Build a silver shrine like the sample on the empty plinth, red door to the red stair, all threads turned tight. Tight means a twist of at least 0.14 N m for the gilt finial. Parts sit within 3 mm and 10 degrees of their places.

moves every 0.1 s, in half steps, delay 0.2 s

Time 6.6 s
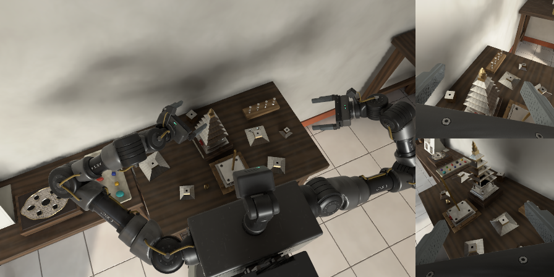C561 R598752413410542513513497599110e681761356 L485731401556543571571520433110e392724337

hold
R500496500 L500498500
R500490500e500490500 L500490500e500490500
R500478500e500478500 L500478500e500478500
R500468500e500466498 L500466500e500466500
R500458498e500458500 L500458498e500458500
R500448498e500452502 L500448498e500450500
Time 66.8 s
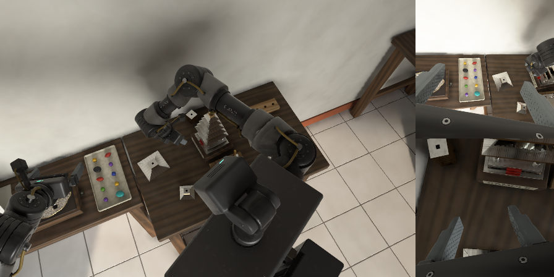C561 R462800420525592529576499435066e489695406 L396697334489565575599500515110e383672229

R542534611504504498500e536556525
R560540595
R561536575504502500500e541538531
R549528559e534530523
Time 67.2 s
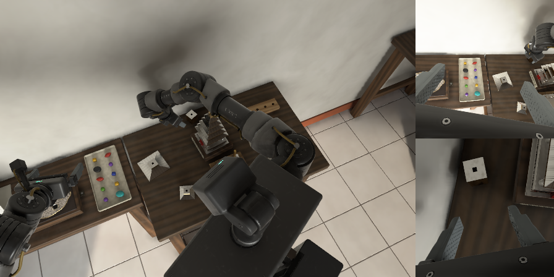C561 R464804441527591530574499433066e492704409 L396697334489565575599500515110e383672229

R535520539502502500500e524524514
R523512526
R512508512
hold
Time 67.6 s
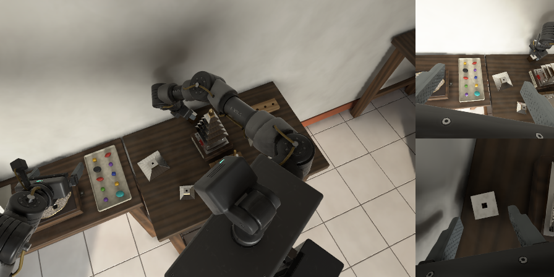C561 R475811454528591531573500432066e499711413 L396697334489565575599500514110e383672229

hold
hold
R504510504500500500487
R508520506
R508530506e502536492
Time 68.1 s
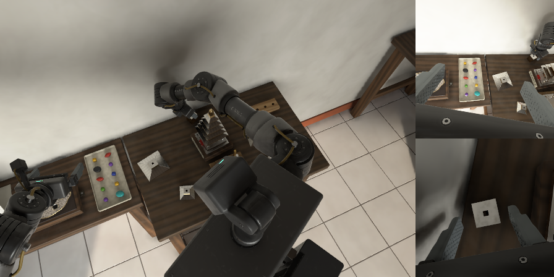C561 R476811455528591531573500432066e500711414 L396697334489565575599500514110e383672229

R504532504502498498500e500542486
R504532502e496540484
R500526500500500500500e496530484
R500514500
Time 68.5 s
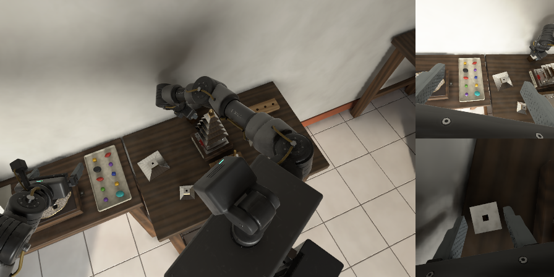C561 R477816456529591531574500432053e500717412 L396697334489565575599500515110e383672229

hold
hold
R502502500500500500460
R500500500500500500460
R500500498500500500460
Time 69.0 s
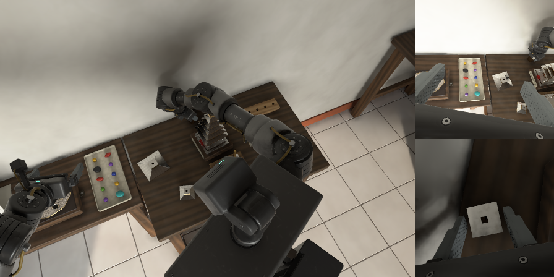C561 R477820456529591531574500432053e499721410 L396697334489565575599500514110e383672229

R500498498500500500460
R500500500500500500490
R500500502500500500490
R500500500500500500490
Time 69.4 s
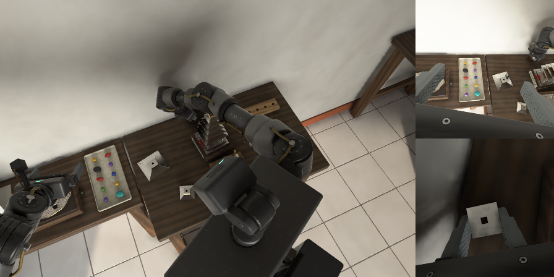C561 R477820456529591531574500432039e499721410 L396697334489565575599500514110e383672229

hold
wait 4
R500488500
R500474498500498500500
R496460496500492500500
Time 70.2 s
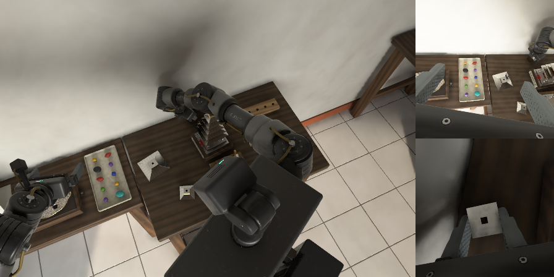C561 R477820456529591531574500432039e499721410 L396697334489565575599500515110e383672229

R490452486500484500500
R483450474500468500500
R475448463500454500500
R467448453500442500500
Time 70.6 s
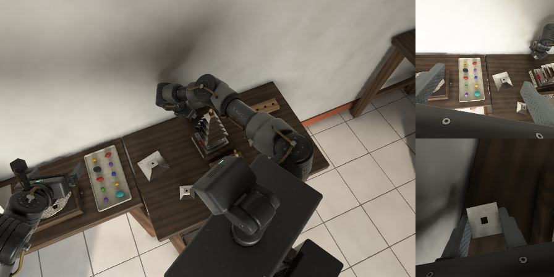C561 R475812454526591533579500438039e504711417 L396697334489565575599500514110e383672229

R461442447500436500500
R457440443500432500500
R457440443500430500500e510436510
R457440441498430498500e510438512
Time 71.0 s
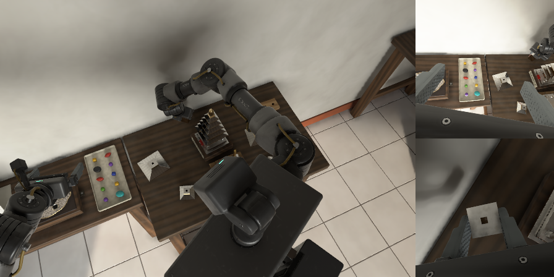C561 R468801445510590542597501475039e509699422 L396697334489565575599500514110e383672229

R459438439498430498500e514440508
R459438439500430500500
R459440439500432502500
R457440437498430500500
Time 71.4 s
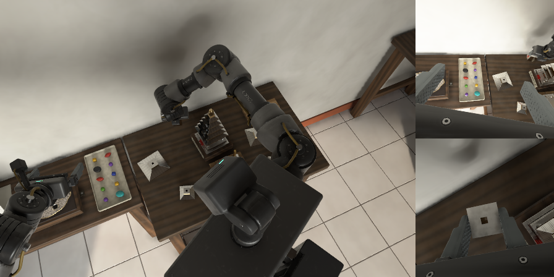C561 R460789433490591541597500523039e511687424 L396697334489565575599500514110e383672229

R457438437498430500500
R459438435500430500500
R461440435500430500500e516454500
R459440433500430500500
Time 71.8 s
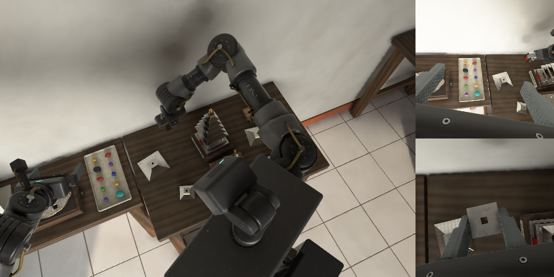C561 R453778422474591533579500562039e514680425 L396697334489565575599500514110e383672229

R461438435498430500500
R461438433498430500500
R463438435500430500500
R465442437500434500500
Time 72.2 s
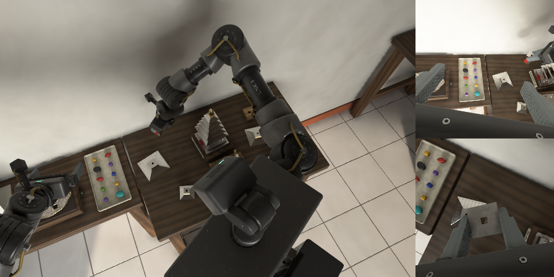C561 R444765407461591515535500593039e518671424 L396697334489565575599500514110e383672229

R469446443500440500500e496470490
R475456451498448500500e496472490
R481464460498458500500
R487476472500470500500
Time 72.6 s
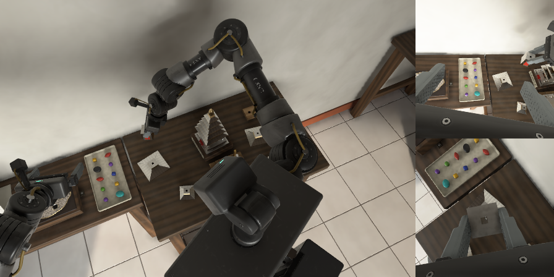C561 R437753395458591497492500600039e517664422 L396697334489565575599500515110e383672229

R490482482500482502500
R496490492500490502500
hold
hold
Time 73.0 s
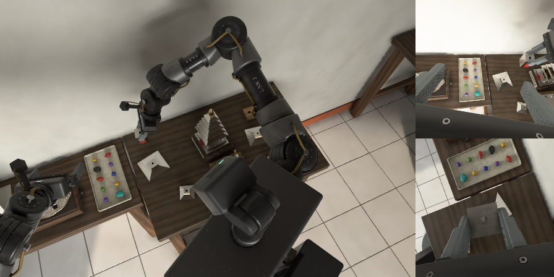C561 R434749390459590489473500596039e516662421 L396697334489565575599500515110e383672229

hold
B498500497
B494500487
B487500472
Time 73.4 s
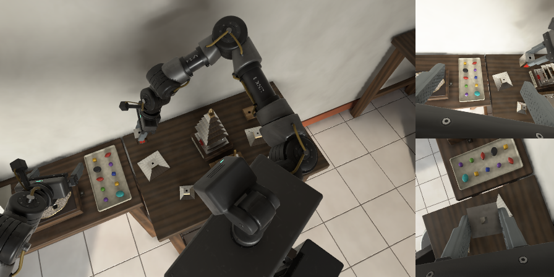C561 R434749390459590488472500596039e516662421 L396697334489565575599500514110e384672230

B480501456
R510496500 L510496502 B474501443
L512496502 B470502434
R506498500500502500500 B466502428
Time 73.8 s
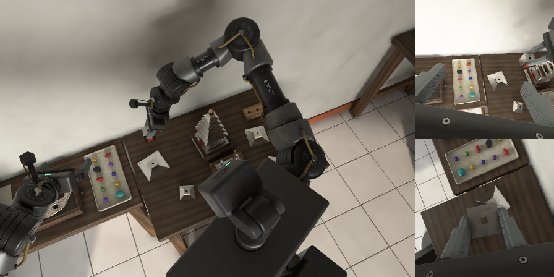C561 R449749394458591492481500598039e538662417 L405697342496565576600500505110e385672241

L502500498 B464502424
R500498498 B465502425
L500498496 B467502427
B469502434
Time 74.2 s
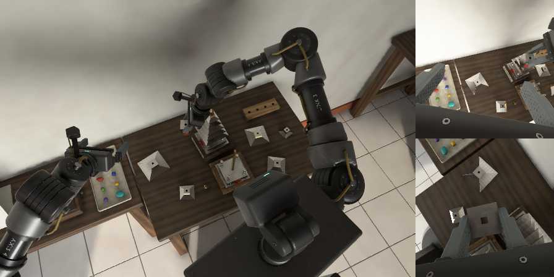C561 R486749399458591501503500600039e578662402 L433697358512565575599500485110e390672264

B473502444
R496500500 L496500500 B479501456
B486501470
R492500500 L492502500 B493500485
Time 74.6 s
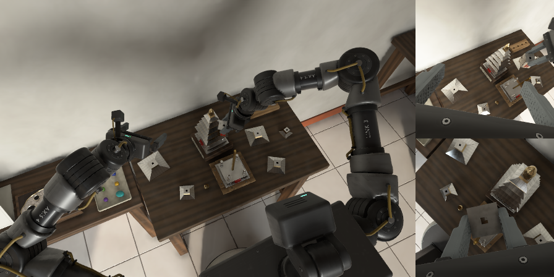C561 R515749397458590508519500598039e602662388 L456697365524565572595500468110e397672277

R492502502 B498500489
R494502502 L492502502 B500500479
L498502502 B500500459
L508498502 B500500446
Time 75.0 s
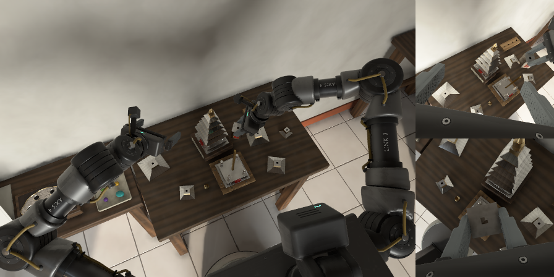C561 R525749395459591511526500597039e613662380 L464697367529565570592500462110e400672285

R512498500 B500500442
L510498500 B500500449
B500500466
B500500485
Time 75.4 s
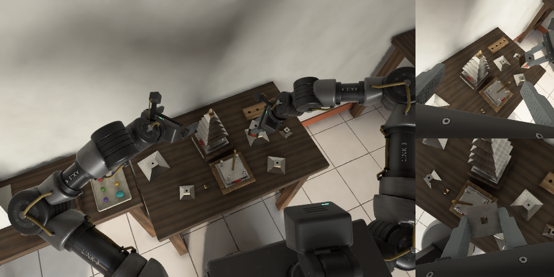C561 R545749398461591516538500592039e628662371 L481697378538565566587500450110e406672303

R488498498500498498500 L484500496
R490498498
hold
hold
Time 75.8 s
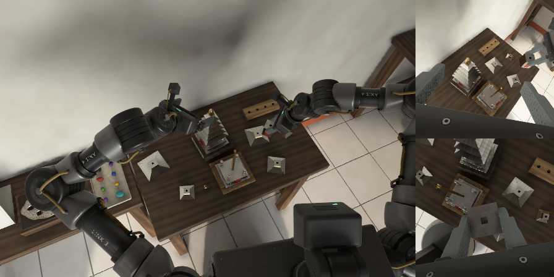C561 R554749397462591518543500590039e635662366 L488697382542565563583500445110e409672312

hold
hold
hold
hold
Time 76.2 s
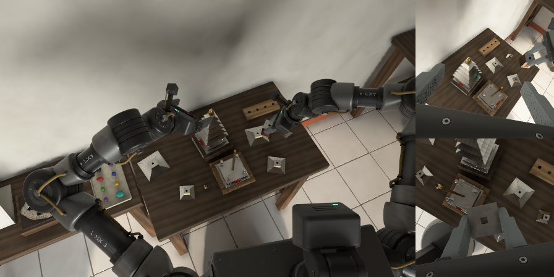C561 R554749398462591518543500590039e635662366 L489697382542565563583500445110e409672312

R492500496500494500500
R486502494500484500500
R476506490500472500500
R464510485500462500500
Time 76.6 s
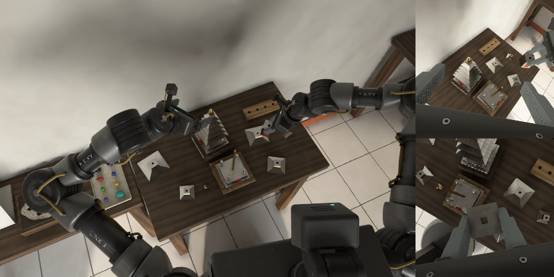C561 R553749397462591517541500591039e634663367 L488697382542565563583500445110e409672312

R448514479500450500500
R438516475500440500500
R437520473500436500500
R441522473500438502500
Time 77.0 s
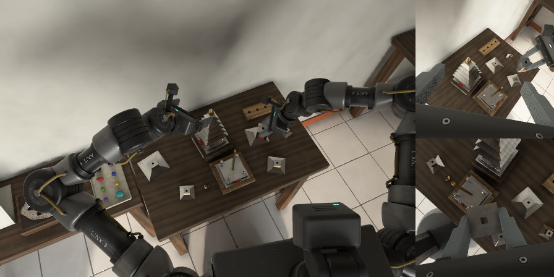C561 R545751394458591505513500599039e626665369 L488697382542565563583500445110e409672312

R450520477500446502500
R460518481500454500500
R472512487500468500500
R480508492500480500500
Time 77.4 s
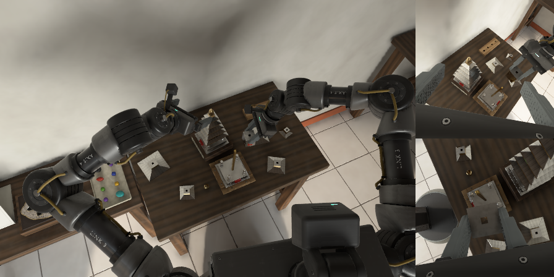C561 R535755389459591490476500597039e617667371 L488697382542565563583500445110e409672312

R492504496500490500500
hold
hold
hold
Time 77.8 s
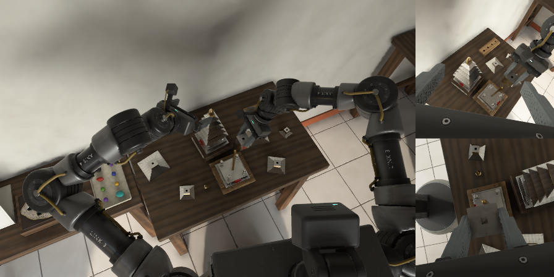C561 R530757387461591483460500591039e609668371 L488697382542565563583500445110e409672312

hold
R488500494500500500508
R478502488
R468504483
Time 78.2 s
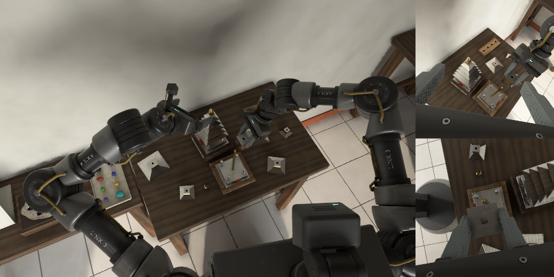C561 R530757388461591483460500592039e609668371 L488697382542565563583500445110e409672312

R468508483502502500508
R476512488
R488516494
R496518500e494510502
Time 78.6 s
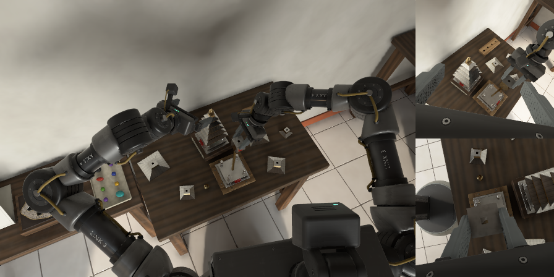C561 R524758384462591484460500592040e605669371 L488697382542565563583500445110e409672312

R500520500e496510502
R500520498e496510502
R500522498e496512502
R500528500
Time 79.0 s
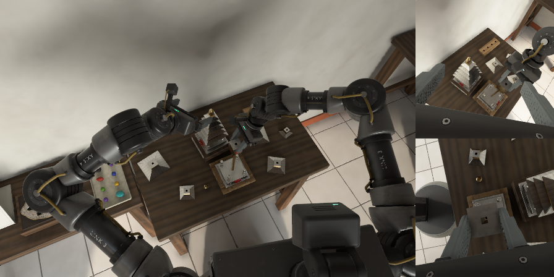C561 R523762384461591484460499592040e604671371 L488697382542565563583500445110e409672312

R502534500500500502500
R502540500498500504500
R500546500496500510500
R498544500492500520500
